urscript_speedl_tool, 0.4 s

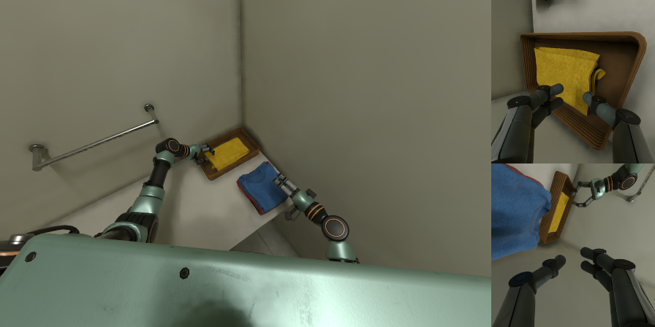R 129 556 284, -55 24 80, -48 -87 -7, 21, tips 0 -20 146, 12 19 147, -12 19 147. L -193 697 500, 49 77 40, -60 64 -49, 28, tips 0 23 146, 12 -22 147, -12 -22 146. Base. Head 5 57. Camera 790, 0 84 54, 100 0 0

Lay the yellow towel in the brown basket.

speedl(in_tool([0.000, 0.000, 0.000, 0.00, 0.00, 0.00]), a=5) # right
rq_move(211) # right
set_thumb([0.000, 0.000, 0.000]) # right
set_index([0.000, 0.000, 0.000]) # right
set_middle([0.000, 0.000, 0.000]) # right
speedl(in_tool([0.020, -0.008, -0.065, 0.17, -0.10, -0.11]), a=5) # left
rq_move(198) # left
set_thumb([0.000, 0.000, 0.000]) # left
set_index([0.000, 0.000, 0.000]) # left
set_middle([0.000, 0.000, 0.000]) # left
set_base([0.000, 0.000, 0.000])
set_head([0.00, 0.00])
